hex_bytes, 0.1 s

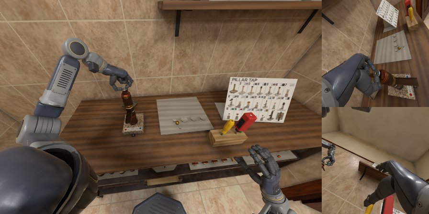R 332 437 172, -46 -7 89, -5 -99 -11, 96, tips 15 -12 123, 21 106 124, 4 106 125, -13 107 122, -28 104 102. L -187 318 459, 5 100 0, -83 4 -55, 9, tips 18 -30 107, 18 -62 108, 6 -45 64, -10 -43 56, -22 -42 51. Base. Head 18 44. Camera 612, 0 70 72, 100 0 0

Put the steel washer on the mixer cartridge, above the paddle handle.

8008008008008008000008008008008008008008008008008008008008008008007FF7FD824800800800FFF800800800800800800800800800800800800800800800800800800800800
